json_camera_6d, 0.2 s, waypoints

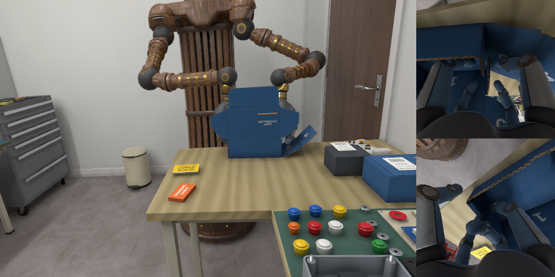R 98 5 1215, 5 95 31, 9 30 -95, 34, tips 0 -80 179, 17 -1 178, 0 -26 114, -17 1 179. L 309 11 1147, -3 99 -11, 85 8 52, 68, tips 0 44 179, 44 0 179, 0 -44 179, -44 0 179. Base. Camera 440, -8 -95 -31
{"right": {"position": [0.098, 0.005, 1.215], "rotation": [0.995, -0.076, 0.071, 0.091, 0.302, -0.949], "gripper": 0.034, "thumb": [0.000, -0.080, 0.179], "index": [0.017, -0.001, 0.178], "middle": [0.000, -0.026, 0.114], "ring": [-0.017, 0.001, 0.179]}, "left": {"position": [0.309, 0.011, 1.147], "rotation": [-0.527, 0.077, 0.847, 0.850, 0.084, 0.521], "gripper": 0.068, "thumb": [0.000, 0.044, 0.179], "index": [0.044, 0.000, 0.179], "middle": [0.000, -0.044, 0.179], "ring": [-0.044, 0.000, 0.179]}, "base": [0.000, 0.000, 0.000]}

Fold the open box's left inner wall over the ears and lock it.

{"right": {"position": [0.098, 0.006, 1.212], "rotation": [0.973, -0.113, 0.200, 0.225, 0.290, -0.930], "gripper": 0.034, "thumb": [0.000, -0.080, 0.179], "index": [0.017, -0.001, 0.178], "middle": [0.000, -0.026, 0.114], "ring": [-0.017, 0.000, 0.179]}, "left": {"position": [0.309, 0.010, 1.147], "rotation": [-0.527, 0.077, 0.847, 0.850, 0.084, 0.521], "gripper": 0.068, "thumb": [0.000, 0.043, 0.179], "index": [0.043, 0.000, 0.179], "middle": [0.000, -0.043, 0.179], "ring": [-0.044, 0.000, 0.179]}, "base": [0.000, 0.000, 0.000]}
